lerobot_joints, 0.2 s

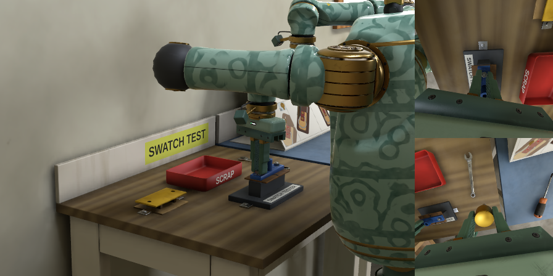R joints 122 64 -105 121 -113 110 -160, 406 -288 1061, 1 1 -100, 0 -100 -1, 37. L joints 98 16 -101 117 114 -95 25, 350 15 940, 0 -1 -100, 96 -26 1, 12. Torso joints 322. Base. Camera -387 1345 1387, 54 -81 -24, -83 -56 1
{"right_j1.pos": 121.6, "right_j2.pos": 64.1, "right_j3.pos": -104.8, "right_j4.pos": 121.1, "right_j5.pos": -113.1, "right_j6.pos": 109.6, "right_j7.pos": -159.6, "right_grip.pos": 34, "left_j1.pos": 98.5, "left_j2.pos": 16.1, "left_j3.pos": -101.1, "left_j4.pos": 117.0, "left_j5.pos": 114.2, "left_j6.pos": -95.4, "left_j7.pos": 24.7, "left_grip.pos": 11, "t1.pos": 322.4, "forward.pos": 0.0, "left.pos": 0.0, "turn_left.pos": 0.0}

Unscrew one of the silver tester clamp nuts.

{"right_j1.pos": 121.7, "right_j2.pos": 64.0, "right_j3.pos": -104.7, "right_j4.pos": 121.2, "right_j5.pos": -113.0, "right_j6.pos": 109.8, "right_j7.pos": -159.5, "right_grip.pos": 29, "left_j1.pos": 102.2, "left_j2.pos": 15.5, "left_j3.pos": -104.3, "left_j4.pos": 117.0, "left_j5.pos": 115.0, "left_j6.pos": -91.3, "left_j7.pos": 51.4, "left_grip.pos": 0, "t1.pos": 322.3, "forward.pos": -0.1, "left.pos": 0.1, "turn_left.pos": 0.0}
